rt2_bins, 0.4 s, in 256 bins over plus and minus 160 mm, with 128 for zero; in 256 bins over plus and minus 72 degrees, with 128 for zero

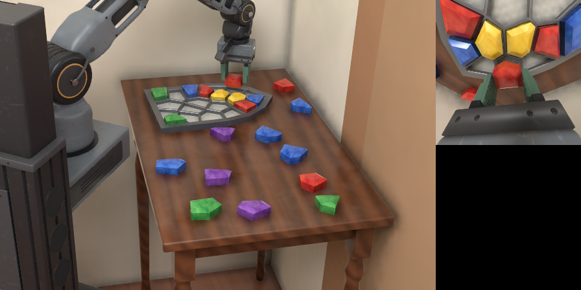R 589 -213 840, 0 -1 -100, -14 99 -1, 48. Base. Camera -1126 -833 1680, 81 31 -50, 38 -93 3

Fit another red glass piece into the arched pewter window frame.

0 128 129 126 128 128 128 147 128 128 128
